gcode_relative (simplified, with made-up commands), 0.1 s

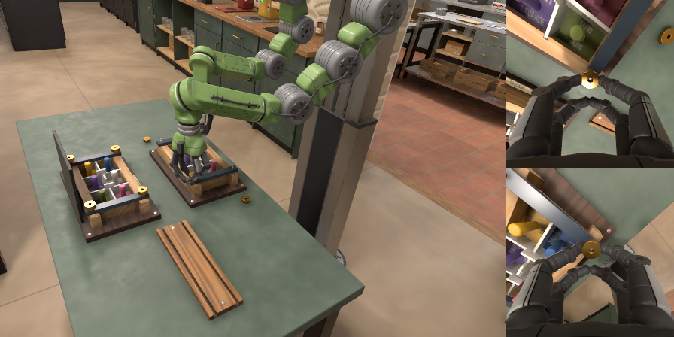R 421 -164 87, 1 0 -100, -75 -66 -1, 19, tips 19 -15 147, 18 20 146, -18 7 143, -18 -7 143. L 587 77 90, 0 0 -100, -51 86 0, 19, tips 18 18 146, 18 -17 146, -18 -6 142, -18 5 142. Base. Camera 964 850 697, -51 -66 -55, -82 57 9

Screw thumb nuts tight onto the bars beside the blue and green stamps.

T1 G91 G1 X3.9 Y0.3 Z-0.1 A-0.2 B0.5 C-12.1 S4.5
T2 G91 G1 X0.5 Y-4.6 Z-0.1 A-0.1 B0.1 C-12.6 S3.7
